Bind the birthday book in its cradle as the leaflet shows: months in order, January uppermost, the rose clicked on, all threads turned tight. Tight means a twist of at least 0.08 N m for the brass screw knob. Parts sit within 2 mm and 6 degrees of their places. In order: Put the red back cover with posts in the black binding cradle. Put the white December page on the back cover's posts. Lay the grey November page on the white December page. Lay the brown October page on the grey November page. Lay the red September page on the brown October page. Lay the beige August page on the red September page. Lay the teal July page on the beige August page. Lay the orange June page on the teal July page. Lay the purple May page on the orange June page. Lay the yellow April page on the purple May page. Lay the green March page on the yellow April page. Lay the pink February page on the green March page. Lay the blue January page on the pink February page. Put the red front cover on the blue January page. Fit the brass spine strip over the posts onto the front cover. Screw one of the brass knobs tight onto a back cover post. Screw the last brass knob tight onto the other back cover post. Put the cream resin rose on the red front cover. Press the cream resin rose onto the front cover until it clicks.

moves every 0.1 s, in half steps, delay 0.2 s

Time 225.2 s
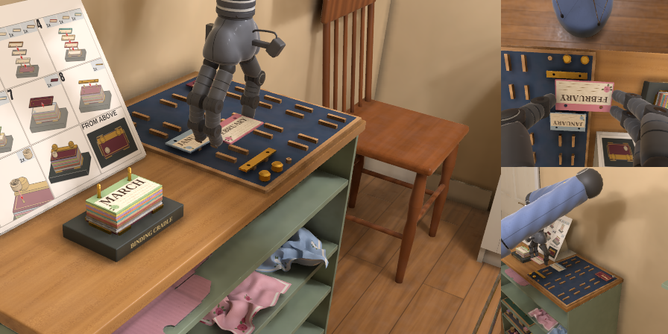C528 R499611503500600501447501415095t500439676i515557678m485557678e554482586

R447490404e439504424
R446494405e441508422
R443500408e443512419
R440500411e446514419
R446502422e454514429
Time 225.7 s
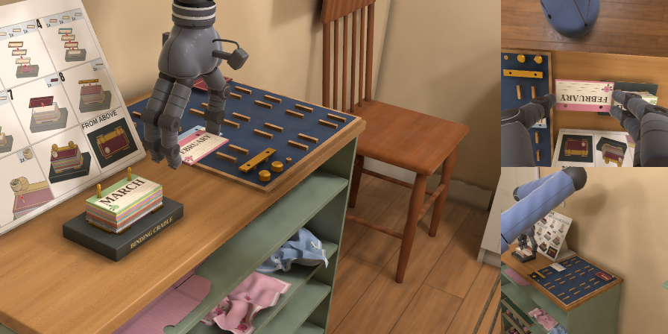C528 R485608478501600500447501415095t500439676i515557678m485557678e536481564

R454504434e463514440
R466504451
R477504466
R488500478
R494500486
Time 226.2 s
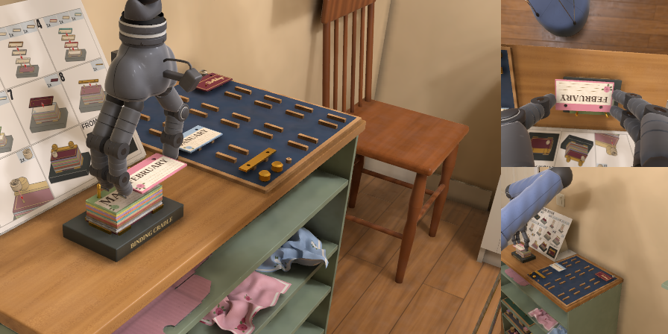C528 R471610459501600500447501415095t500439676i515557678m485557678e525484545

hold
hold
hold
hold
hold
hold
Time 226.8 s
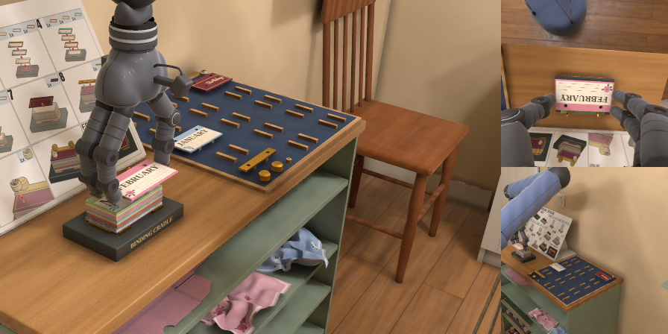C528 R469610457500600500447500415095t500439676i515557678m485557678e523485543

R496496502
R490498505
R485500508
R481502509
R481502509
R486502506
R492504503
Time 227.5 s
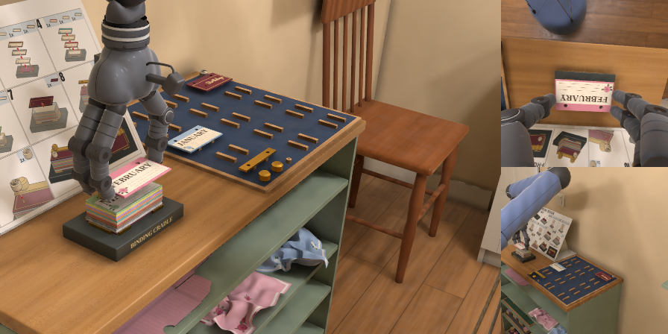C528 R465610459500600500447500415095t500439676i515557678m485557678e523485543

R496504502
R497504500
R499504499
R501504499
R503504497
